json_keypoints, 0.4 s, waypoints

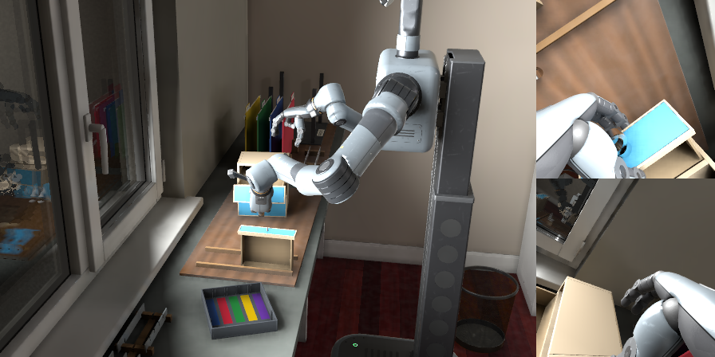R 421 -163 277, 26 -7 -96, 90 -34 27, 70, tips 17 3 123, 27 90 125, 6 90 124, -13 40 67. L 477 27 143, 12 -98 -15, 1 -15 99, 51, tips 17 -14 124, 27 -82 125, 6 -82 124, -14 -43 56. Base. Camera 99 1905 967, 17 -91 -37, -98 -18 1
{"right": {"points": [389.5, -153.9, 392.3, 380.3, -147.1, 264.6, 461.3, -178.0, 288.9], "thumb": [16.7, 3.0, 123.3], "index": [27.5, 89.5, 124.7], "middle": [5.6, 89.7, 124.2], "ring": [-13.1, 40.4, 66.6]}, "left": {"points": [462.3, 144.6, 160.3, 477.5, 21.6, 177.7, 476.7, 32.0, 107.7], "thumb": [17.2, -14.4, 123.5], "index": [26.7, -81.6, 124.6], "middle": [5.6, -81.7, 124.2], "ring": [-13.6, -43.0, 56.3]}, "base": [0.0, 0.0, 0.000]}

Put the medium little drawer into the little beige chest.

{"right": {"points": [389.4, -153.8, 392.4, 379.9, -147.0, 264.6, 461.5, -178.1, 289.1], "thumb": [16.7, 3.0, 123.2], "index": [27.7, 89.7, 124.7], "middle": [5.6, 89.9, 124.3], "ring": [-13.1, 40.4, 66.7]}, "left": {"points": [461.7, 141.0, 150.4, 477.8, 19.9, 166.4, 477.6, 25.4, 110.7], "thumb": [20.2, -53.4, 111.5], "index": [24.7, -59.8, 120.8], "middle": [5.6, -61.1, 118.5], "ring": [-13.5, -43.1, 56.3]}}
